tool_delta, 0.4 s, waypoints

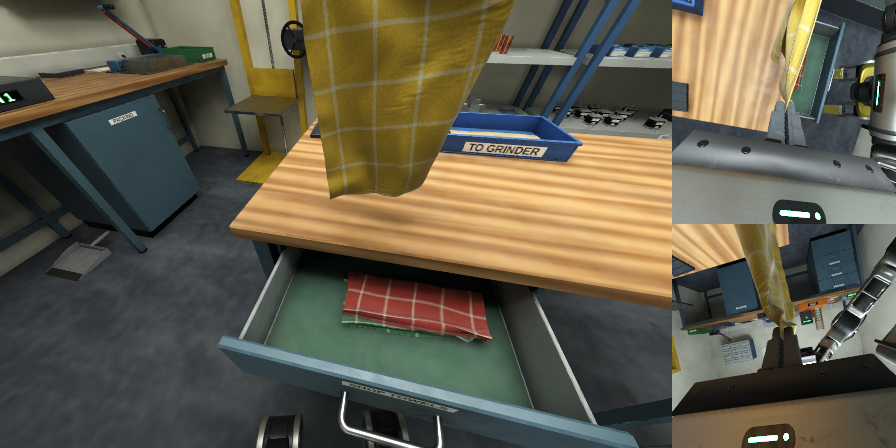R 139 -68 268, -86 47 19, -21 0 -98, 3. L -26 -66 303, 36 93 -8, -21 0 -98, 2. Base. Head -3 43. Camera 1117, 0 68 73, 100 0 0

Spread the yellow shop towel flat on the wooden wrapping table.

R500499500508506505497 L499500500500500500501 B500500500 E501500
